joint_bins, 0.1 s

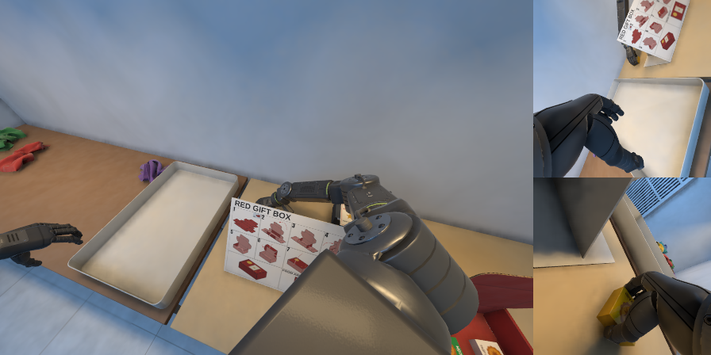R joints 29 56 -65 66 128 -26 -98, 486 -368 795, 21 -6 -98, 56 83 7, 53, tips 13 8 104, 17 74 105, 3 73 105, -11 73 102, -23 70 92. L joints 55 38 -42 78 84 -77 -67, 602 200 1072, 24 2 -97, -6 100 1, 67, tips 13 1 104, 18 -79 105, 3 -79 105, -11 -80 102, -23 -79 90. Torso joints 851. Base. Head -42 45. Camera 115 -55 1524, 52 -47 -71, -67 -74 0

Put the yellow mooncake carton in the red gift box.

128 128 128 128 128 128 128 122 128 128 128 128 128 128 128 128 128 128 128 128 128 128 128 128 128 128 128 128 128 128 215 128 128 128 128 128 128 128 128 128 128 128 128 128 128 128 128 128 128 128 128 128
